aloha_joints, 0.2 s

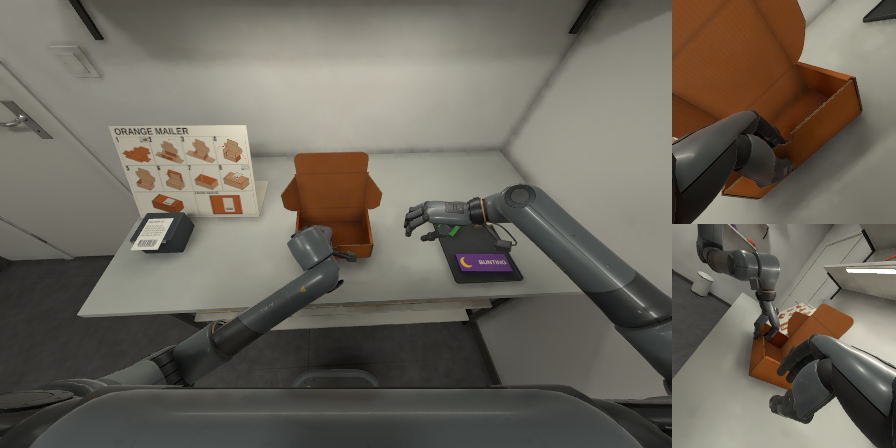R joints 2 62 -7 116 107 -60 -55, 482 -223 946, 9 32 -94, 28 90 33, 30, tips 17 24 123, 26 70 125, 6 70 124, -15 70 121. L joints 11 22 -51 116 -7 -84 54, 472 32 863, -2 1 -100, -100 6 2, 0, tips 17 -42 122, 24 -56 123, 6 -55 123, -13 -54 121. Torso joints 697. Base. Head 0 52. Camera 131 0 1444, 61 0 -79, 0 -100 0
[0.194, 0.382, -0.885, 2.030, -0.122, -1.465, 0.950, 0.00, 0.017, -0.042, 0.122, 0.024, -0.056, 0.123, 0.006, -0.055, 0.123, -0.013, -0.054, 0.121, 0.038, 1.091, -0.121, 2.025, 1.874, -1.055, -0.961, 0.31, 0.017, 0.024, 0.123, 0.026, 0.070, 0.125, 0.006, 0.070, 0.124, -0.015, 0.070, 0.121, 0.697, 0.000, 0.000, 0.000, -0.001, 0.908]

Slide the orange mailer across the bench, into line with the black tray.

[0.198, 0.380, -0.883, 2.022, -0.118, -1.463, 0.949, 0.00, 0.021, -0.066, 0.110, 0.023, -0.043, 0.118, 0.006, -0.050, 0.121, -0.013, -0.051, 0.120, 0.047, 1.087, -0.128, 2.016, 1.872, -1.057, -0.961, 0.31, 0.017, 0.024, 0.123, 0.025, 0.070, 0.125, 0.006, 0.070, 0.124, -0.014, 0.070, 0.120, 0.697, -0.001, 0.000, 0.000, -0.002, 0.907]
